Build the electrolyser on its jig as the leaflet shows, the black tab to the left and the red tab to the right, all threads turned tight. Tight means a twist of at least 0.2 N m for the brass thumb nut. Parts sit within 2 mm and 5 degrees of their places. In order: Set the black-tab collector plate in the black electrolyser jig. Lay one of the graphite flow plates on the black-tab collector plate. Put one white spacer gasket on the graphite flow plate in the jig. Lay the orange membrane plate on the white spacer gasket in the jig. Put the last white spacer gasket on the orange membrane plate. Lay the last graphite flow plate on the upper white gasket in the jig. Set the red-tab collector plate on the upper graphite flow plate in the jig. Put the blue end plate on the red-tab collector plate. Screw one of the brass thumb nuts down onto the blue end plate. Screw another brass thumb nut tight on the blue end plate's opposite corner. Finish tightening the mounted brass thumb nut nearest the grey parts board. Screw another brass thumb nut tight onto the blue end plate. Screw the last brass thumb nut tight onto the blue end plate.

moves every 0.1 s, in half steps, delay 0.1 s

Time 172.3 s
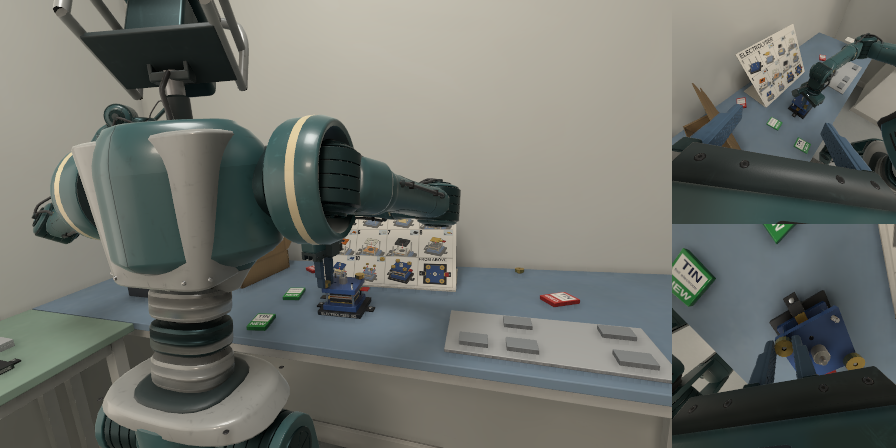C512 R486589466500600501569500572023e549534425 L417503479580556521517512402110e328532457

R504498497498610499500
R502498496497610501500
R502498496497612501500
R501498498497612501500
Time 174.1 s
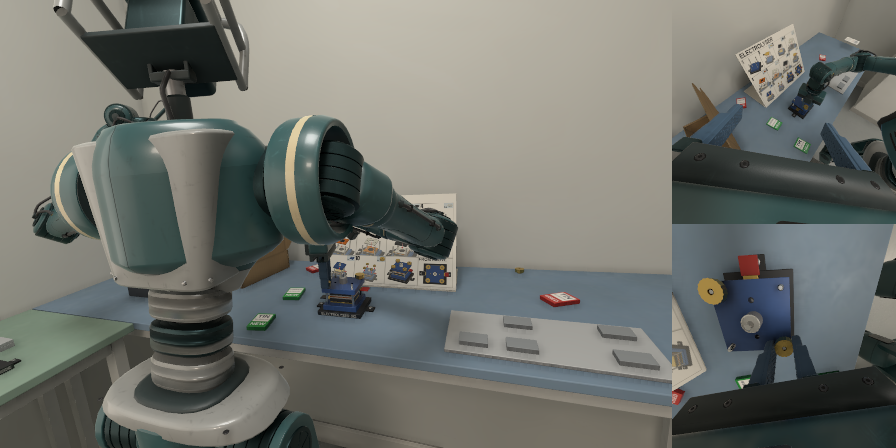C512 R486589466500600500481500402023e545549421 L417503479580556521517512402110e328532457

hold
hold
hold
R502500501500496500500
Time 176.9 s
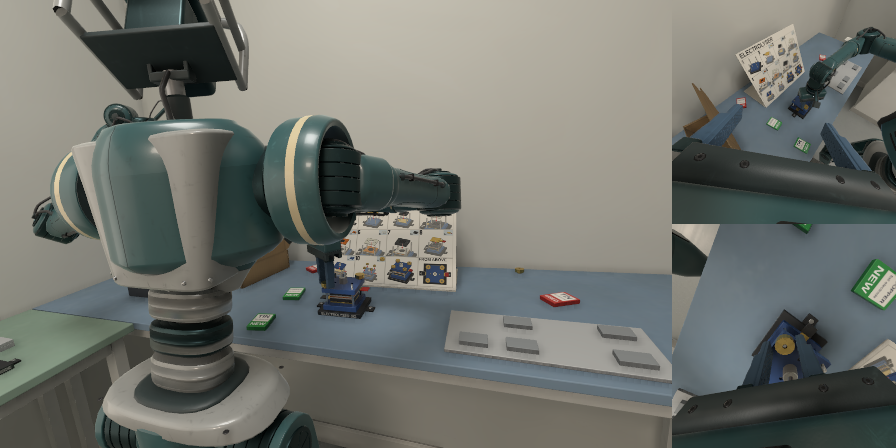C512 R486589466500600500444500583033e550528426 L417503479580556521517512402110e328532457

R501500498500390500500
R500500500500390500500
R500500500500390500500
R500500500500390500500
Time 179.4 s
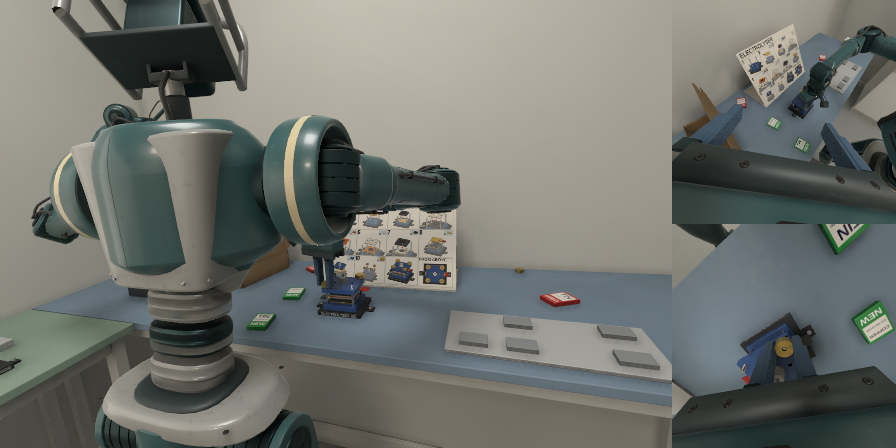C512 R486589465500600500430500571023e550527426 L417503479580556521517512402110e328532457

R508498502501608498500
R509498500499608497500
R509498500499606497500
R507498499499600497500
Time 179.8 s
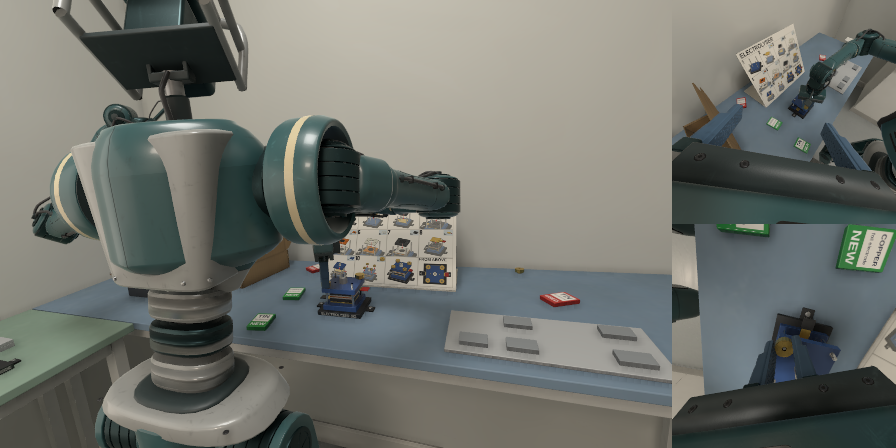C512 R485589466499600500498500600023e550530425 L417503479580556521517512402110e328532457

R508498497498566499500
R508498497498528499500
hold
hold
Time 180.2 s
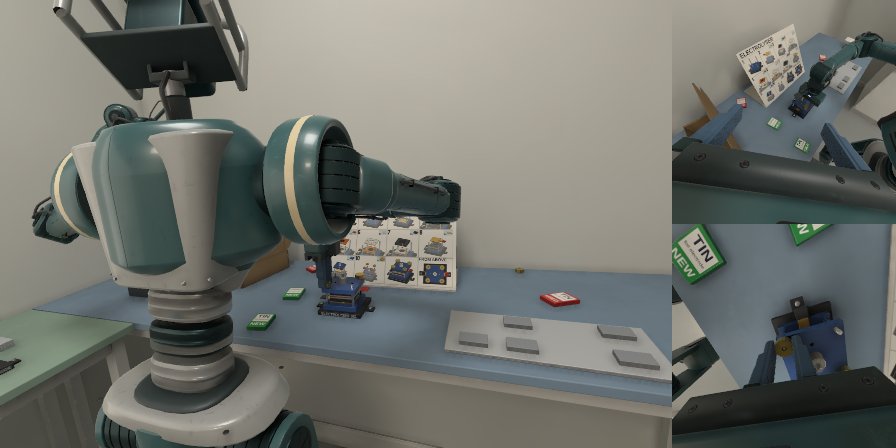C512 R486589466499600501543500590023e550532425 L417503479580556521517512402110e328531457

R508498497497530496500
R508498497497558496500
R506498496498570499500
R506498496498568499500
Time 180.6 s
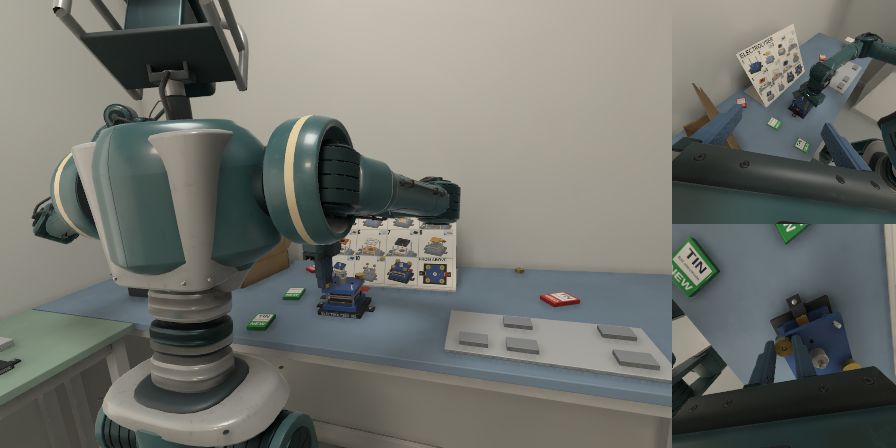C512 R486589466499600501559500581023e549533425 L417503479580556521517512402110e328532457

R506498496498546499500
hold
hold
hold
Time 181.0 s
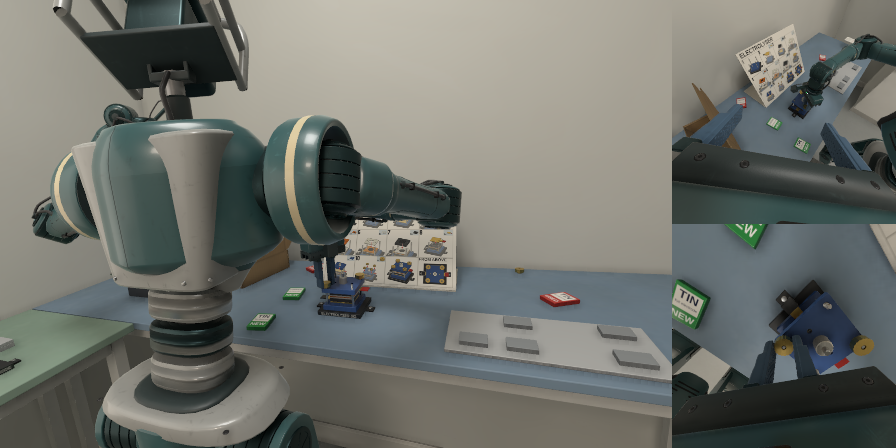C512 R486589466499600501580500560024e549535424 L417503479580556521517512402110e328532457

R503498499498504499512
hold
R503498499
hold
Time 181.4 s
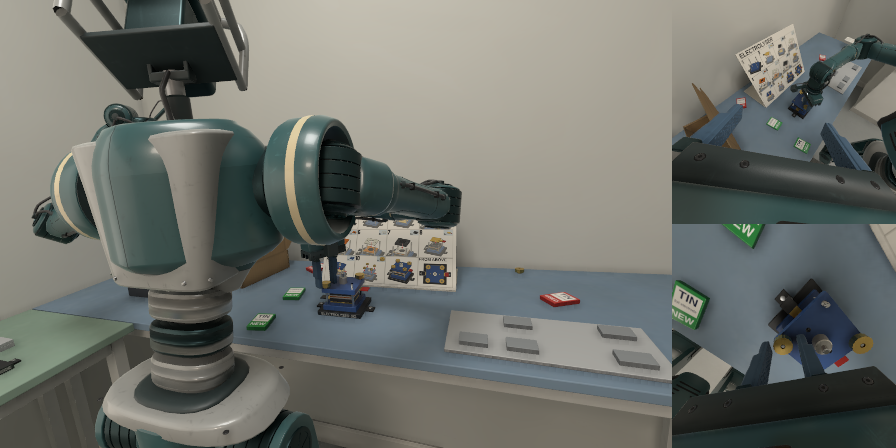C512 R486588466500600500581500559036e549534424 L417503479580556521517512402110e328532457

R500494500
R500480500500498500500
R507462504500494500500
R523446511500490500500
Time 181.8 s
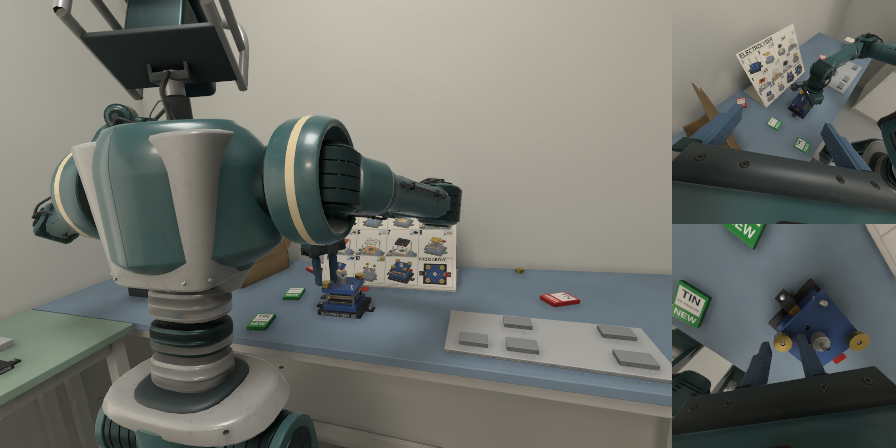C512 R487586466500600500580500559036e550534425 L417503479580556521517512402110e328532457

R547452523500488500500
R573474533500486500500
R587498540500486500500
R588510543500486500500
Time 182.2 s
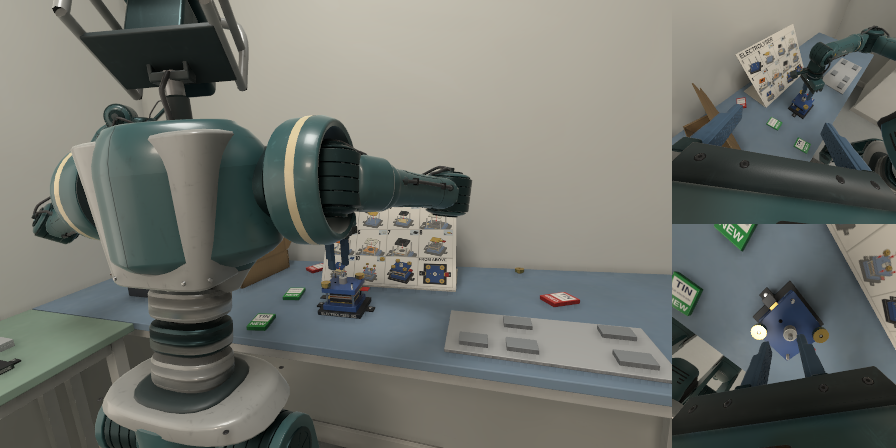C512 R498578471500600500575500566036e553528422 L417503479580556521517512402110e328532457

R567524532500486500500
R534540517501490498500
R509546504501494498500
R500538500
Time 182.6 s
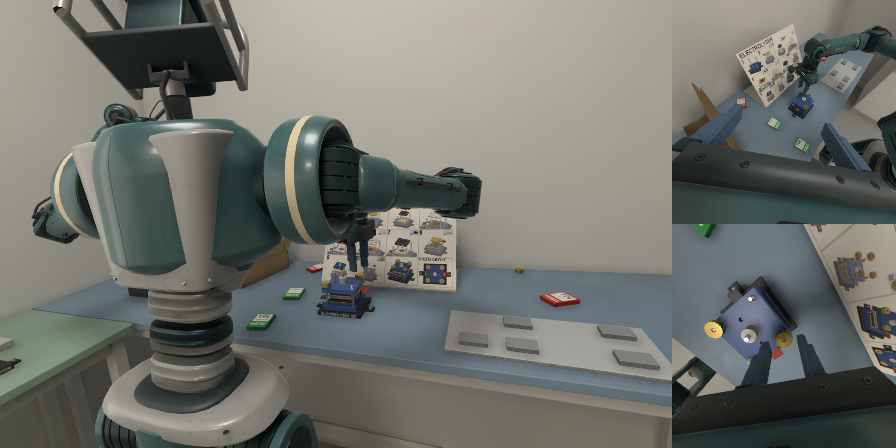C512 R509584476500600499569500572036e557529418 L417503479580556521517512402110e328532457

R500524500
hold
hold
hold
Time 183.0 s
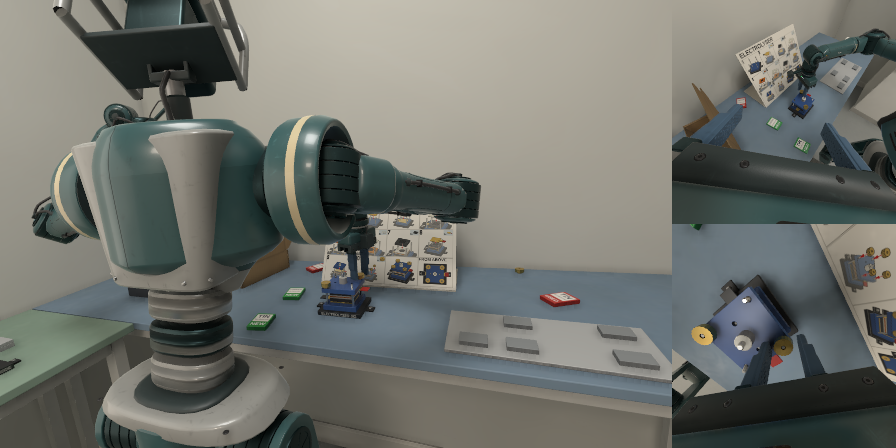C512 R509589476500600500569500573036e556531418 L417503479580556521517512402110e328532457

R500500500502500501464
hold
R500500500500500500500
hold
hold
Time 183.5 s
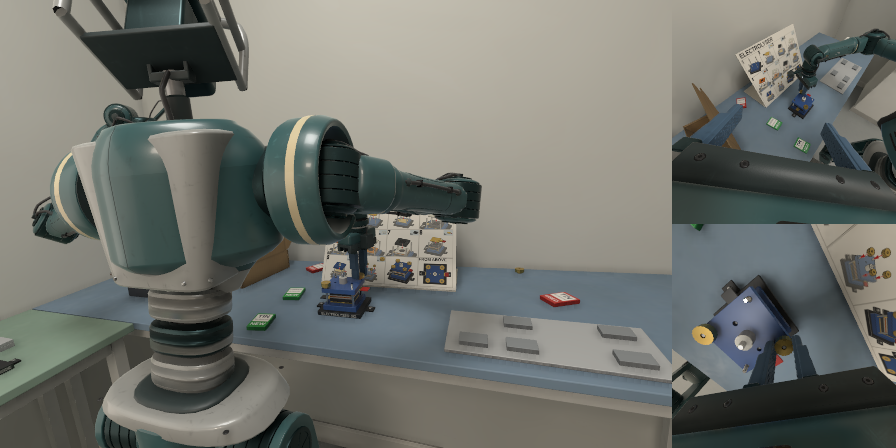C512 R509589476500600500568500573024e556531418 L417503479580556521517512402110e328532457

hold
R499498502500524500500
R499498502500564500500
R499498502500594500500
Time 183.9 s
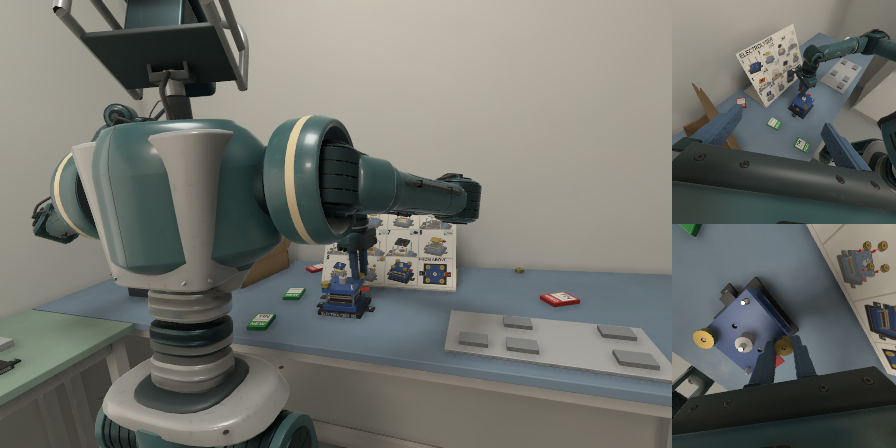C512 R509589476500600500576500565023e556531418 L417503479580556521517512402110e328532457

R499498502500606500500
R499498502500610500500
R499498502500610500500
R499498502500610500500
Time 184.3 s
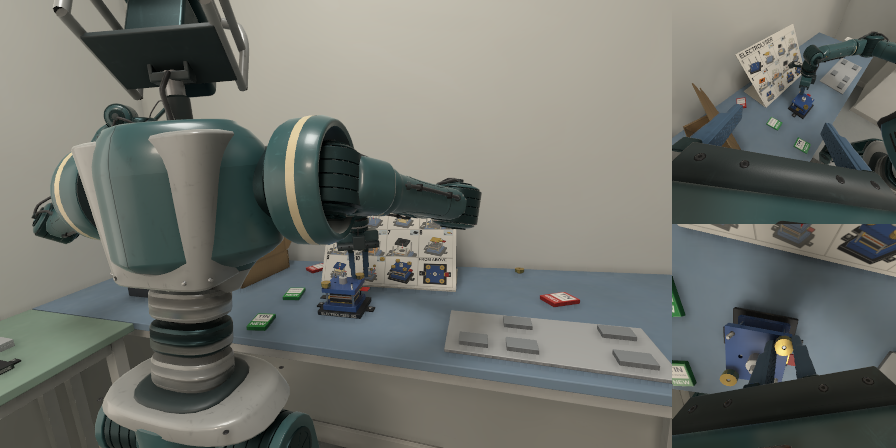C512 R509589476500600500600500496023e556534417 L417503479580556521517512402110e328532457

R499498502500610500500
R499498502500588500500
R497498501500548500500
hold
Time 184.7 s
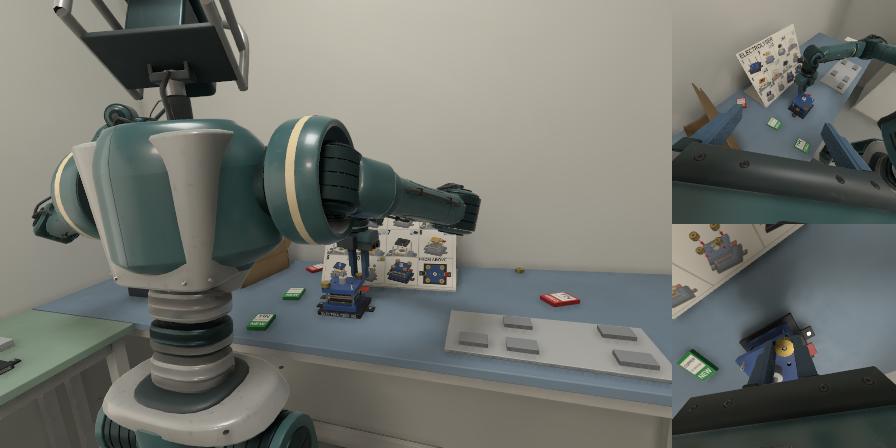C512 R510589476501600500577500436025e555536417 L417503479580556521517512402110e328532457

hold
R496500500499500502511
hold
hold
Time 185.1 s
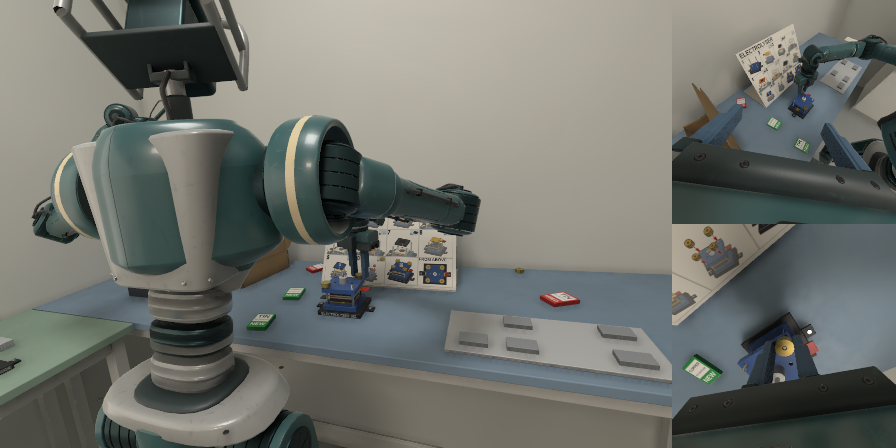C512 R509589477500600500575500434031e555537417 L417503479580556521517512402110e328532457

R501500498
R501498498
R501486498
R501468498
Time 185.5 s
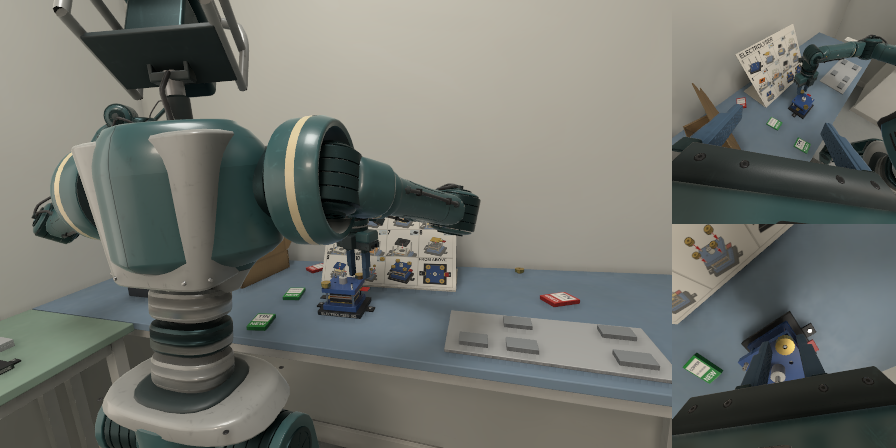C512 R509588476500600500575500434036e555537417 L417503479580556521517512402110e328532457

R509442495504496497500
R516422490509490495500
R529416481514484494500
R541422471518478491500
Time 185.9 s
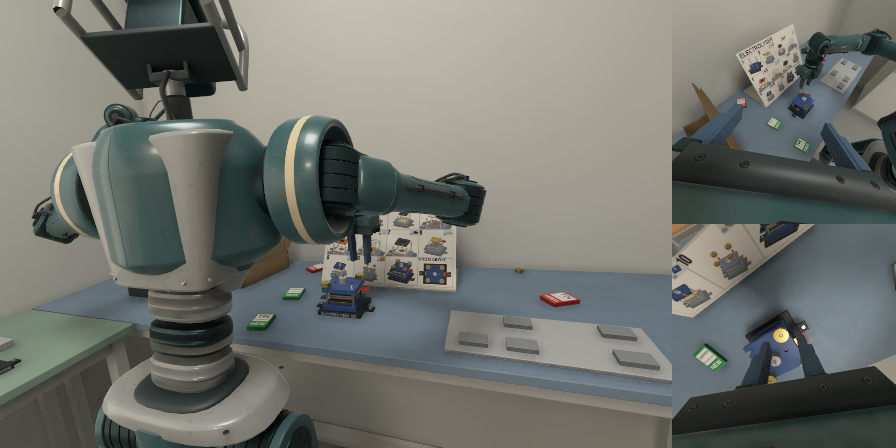C512 R512575475502600504578501438036e557532416 L417503479580556521517512402110e328532457

R547426467520474490500
R547428467520472490500
R546426469522472491500
R546426469522472491500
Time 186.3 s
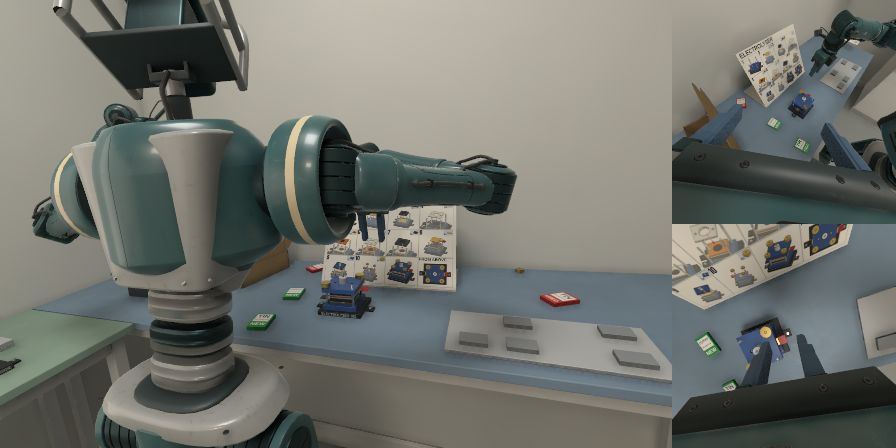C512 R521560468507598520589503454036e565524405 L417503479580556521517512402110e328532457

R546426469520472490500e527462426
R544428470520474490500
R543428472520474490500
R540434473520476492500
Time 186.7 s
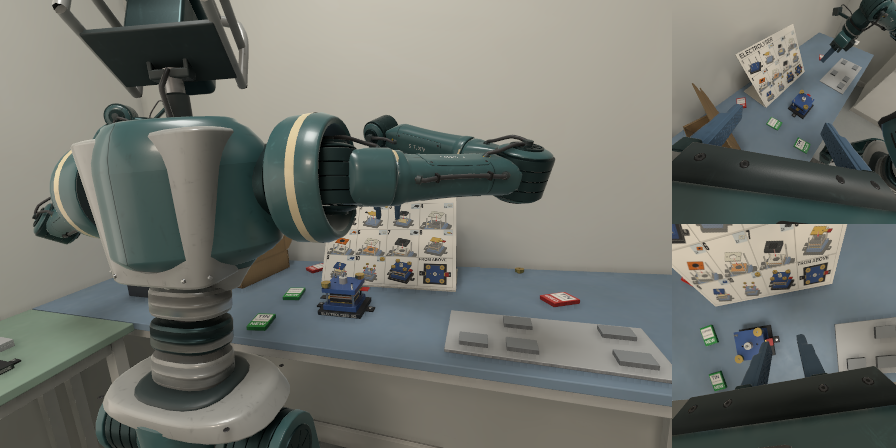C512 R531544462508593537596502472036e571517389 L417503479580556521517512402110e328532457

R531448477516482494500
R520466485511488496500
R510484494
hold
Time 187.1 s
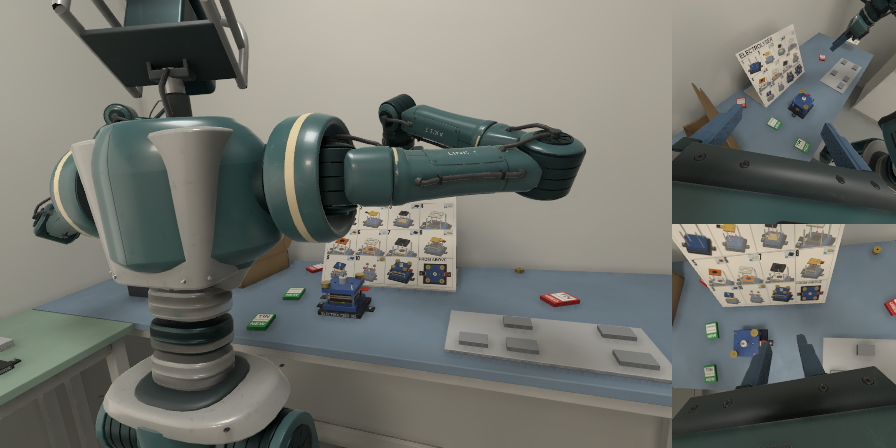C512 R536534458507588547599500484036e573514376 L417503479580556521517512402110e328532457

hold
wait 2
B502504500
B505511500
B509519500
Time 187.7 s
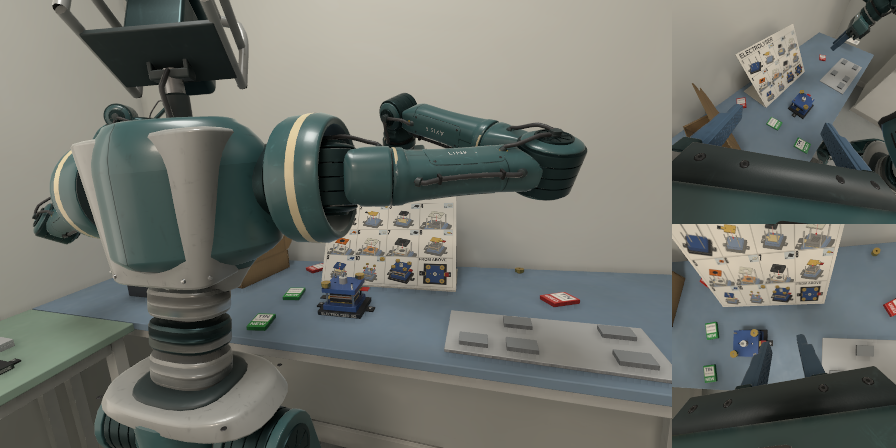C512 R536534458507588547599500484036e573514376 L417503479580556521517512402110e328532458

B513526500
B515531500
B516533500
B515532500
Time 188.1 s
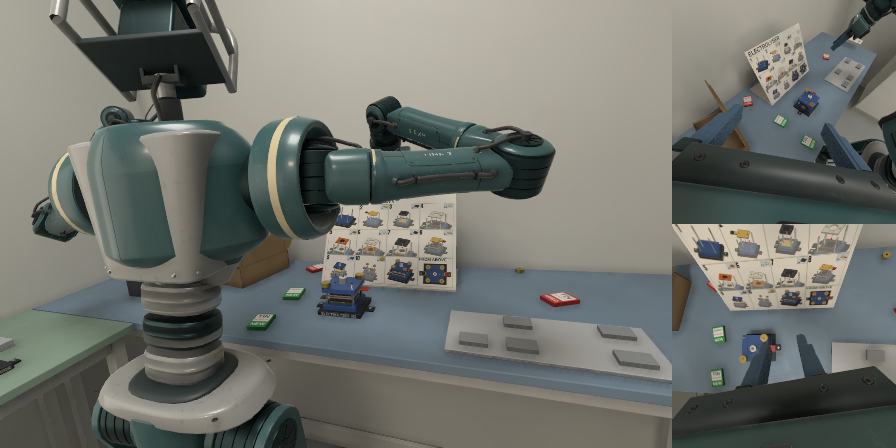C512 R529534466507588547599500484036e566514384 L409503487580556521517512402110e320532466

B514530500
B512525500
B509518500
B504509500
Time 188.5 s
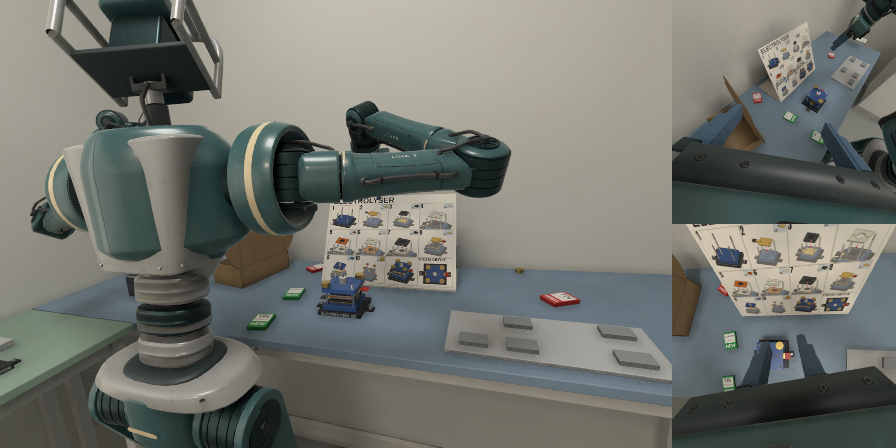C512 R519534476507588546599500484036e556514394 L400503498580556521517512402110e310532476

hold
hold
hold
hold
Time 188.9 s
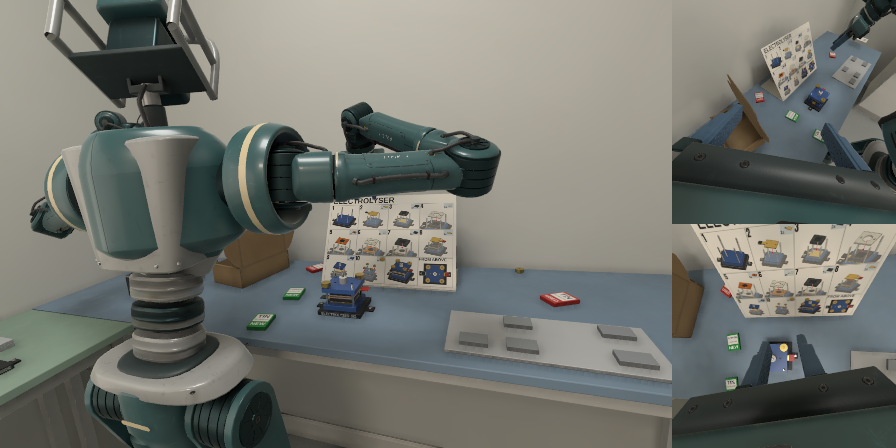C512 R517534478507588547599500484036e554514396 L398503499580556521517512402110e309532477

R499500502
hold
hold
L497510512499496502460
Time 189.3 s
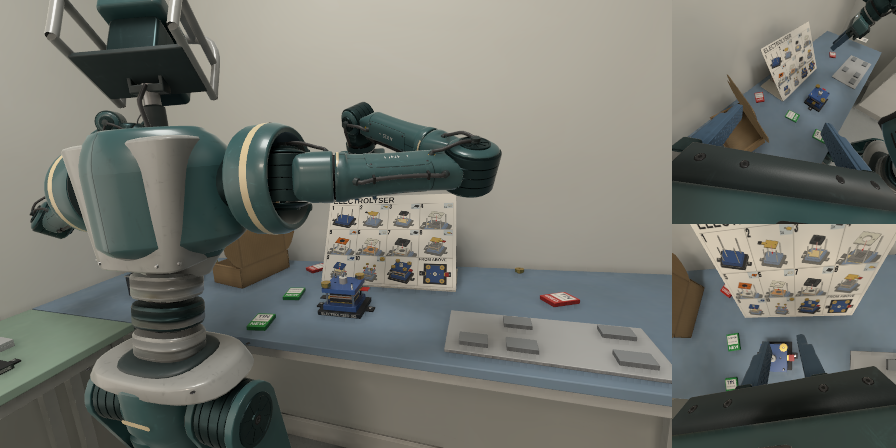C512 R518534478507588547599500484036e554514396 L398503499580556521517512402110e309532477

L491524527497492501460
L484544550495486502460
L477560569494480504460
L472570580493478505460
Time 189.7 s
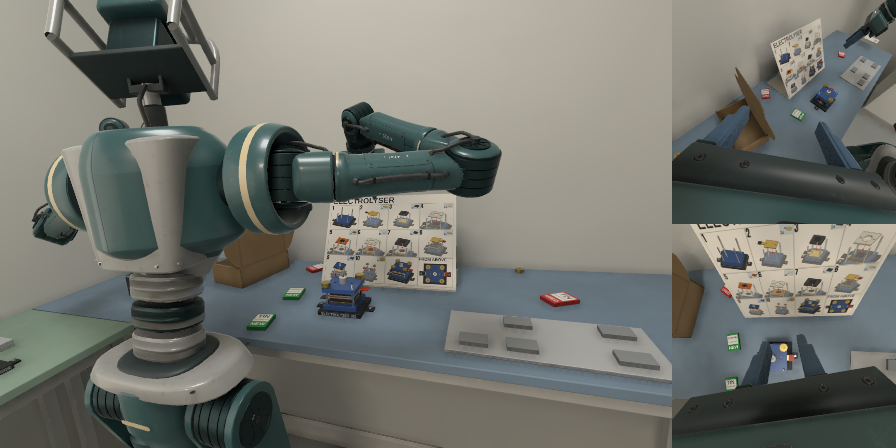C512 R517534478507588547599500484036e554514396 L396509507578558525524510403088e310536477

L473572583491476505500
L473574583490474506500
L473574583492474507500
L471572582493476505500
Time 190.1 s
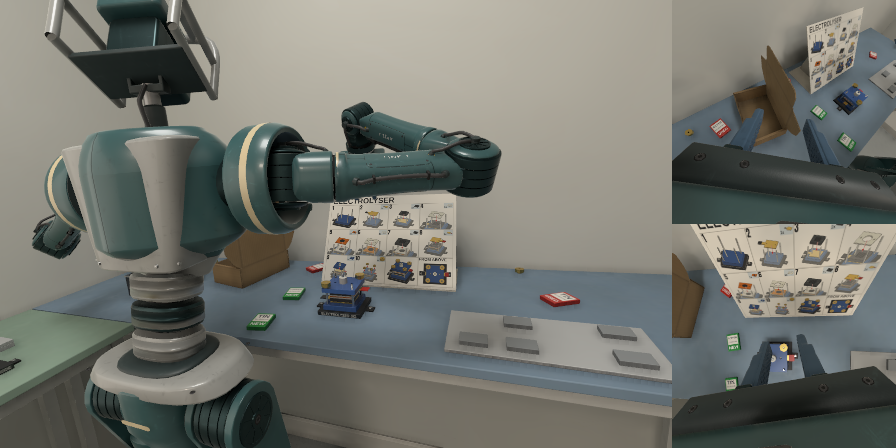C512 R517534478507588547599500484036e554514396 L390524524571562534539506408052e311544473

L471572582493476505500
L473572583493476505500
L473572583493476505500
L473570583493476505500
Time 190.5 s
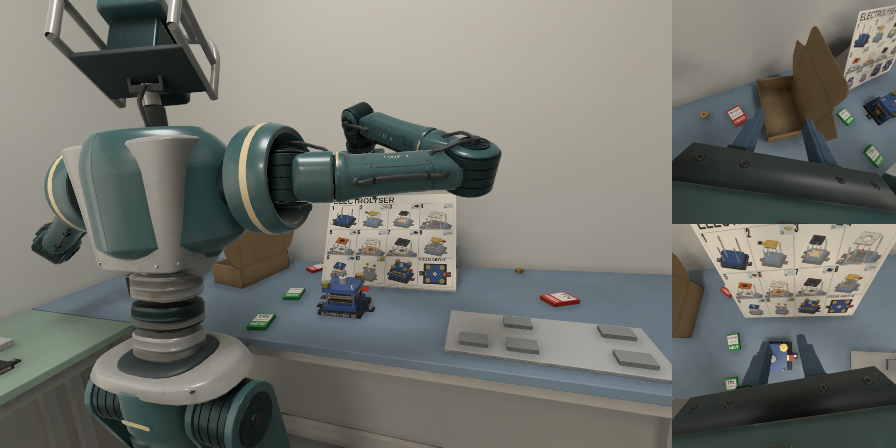C512 R517534478507588547599500484036e554514396 L385539541562566542554503416052e312547471

L471572582493474505500
L471572582493474505500e524516519
L472572580491476505500e531520524
L474570581491476505500
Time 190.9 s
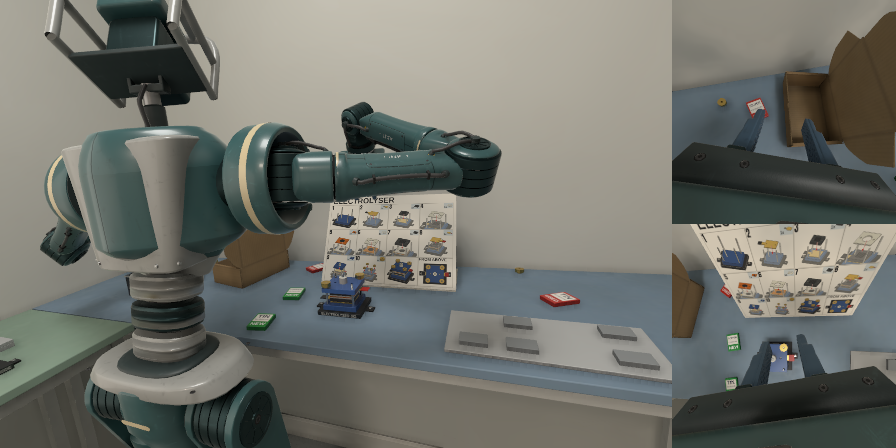C512 R517534478507588547599500484036e554514396 L379554558551571548568501427052e315549474

L474570581493476505500
L474570581493476505500
L474570581494476504500
L474570581494474504500
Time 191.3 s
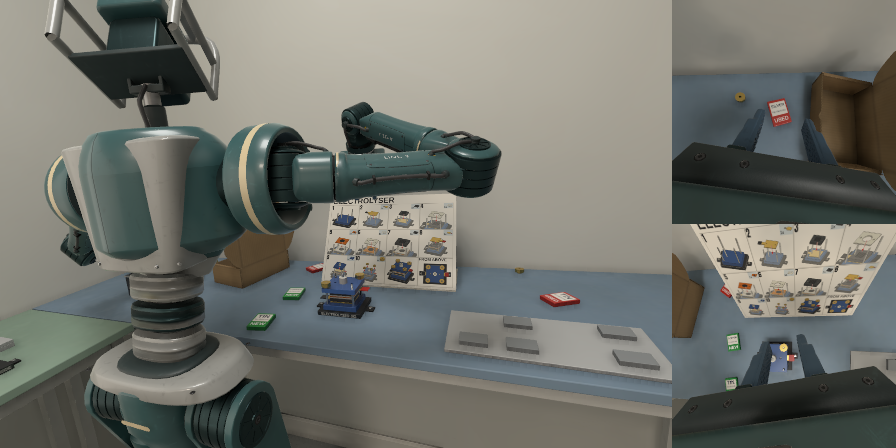C512 R517534478507588547599500484036e554514396 L373569575540576551579499439052e322552480

L475572579493474505500
L475572579493476505500
L475570579493476505500
L478570574494478504500
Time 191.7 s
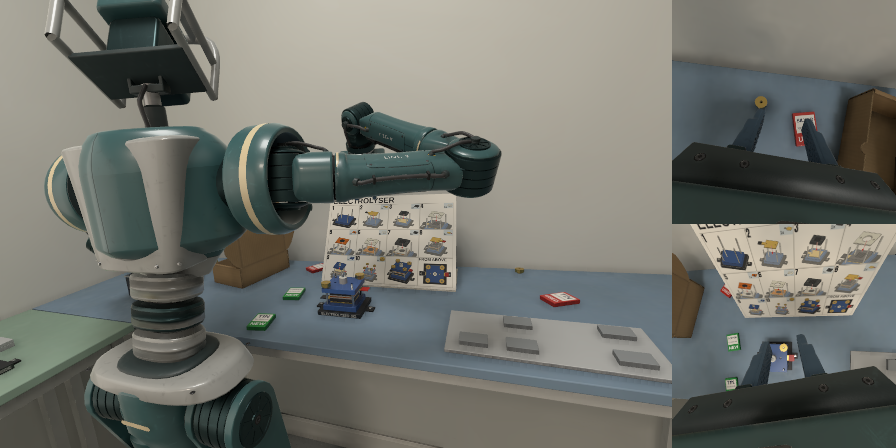C512 R517534478507588547599500484036e554514396 L367584592529580553588499453052e333553489

L483566563494480504500
L490554539
L497538516500494500500
L498520504
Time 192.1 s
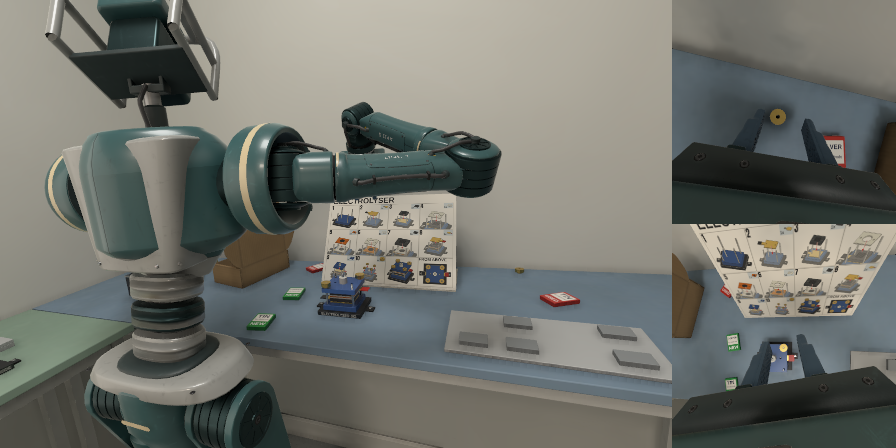C512 R518534478507588546599500484036e554514396 L364597603521582553593500463052e347549498

hold
hold
hold
L500500500
L499502502500500500488
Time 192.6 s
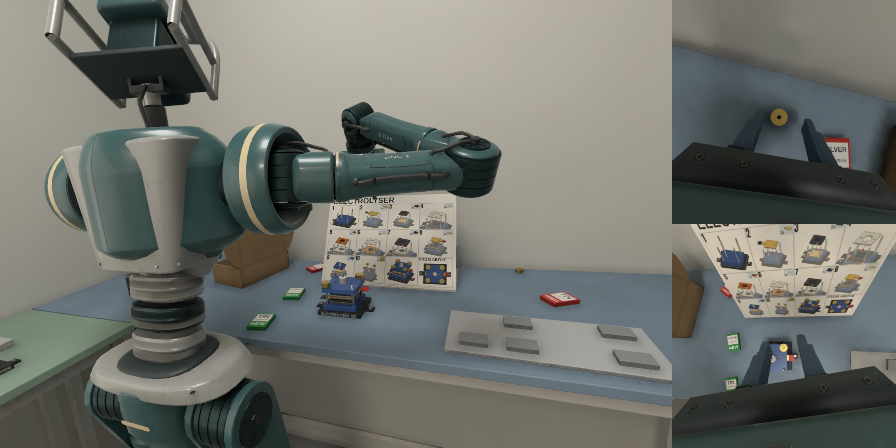C512 R518534478507588546599500484036e554514396 L364598603521582554593500464052e348549498

L500506509
L501512516
L502518514
L503522508
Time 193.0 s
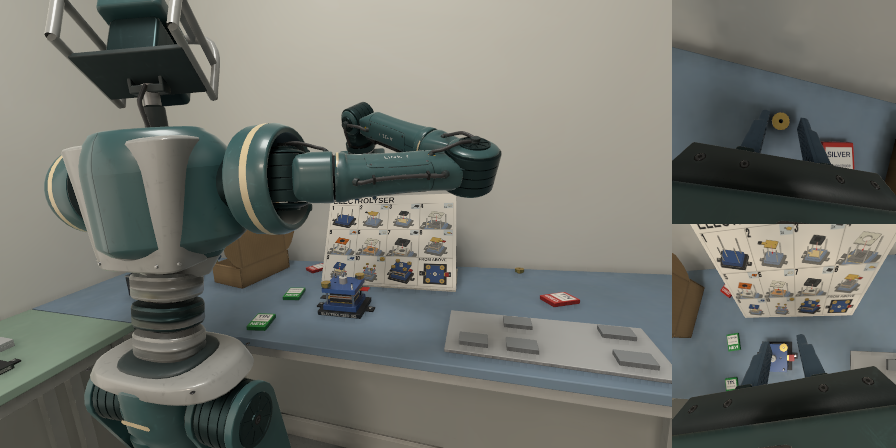C512 R517534478507588546599500484036e554514396 L363600605521582554593500464040e350547500

L501520503
L500518500
hold
L500504500
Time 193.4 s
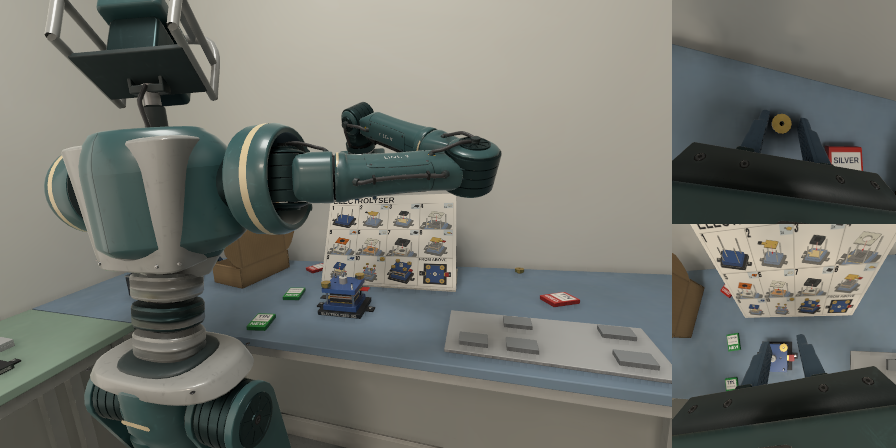C512 R517534478507588547599500484036e554514396 L363604606521582554593500464040e354545502

hold
L500500500500500500475
hold
hold
hold
